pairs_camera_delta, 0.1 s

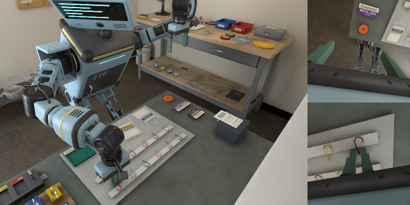R -138 284 743, -2 82 58, -70 40 -59, 13. L 120 -284 1054, -2 82 57, -69 40 -60, 110. Base. Camera 687, 2 -82 -57

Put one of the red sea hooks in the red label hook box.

R: position x=+0 y=+0 z=+0 grip=-13 | base forward=+0 left=+0 turn_left=+0.0
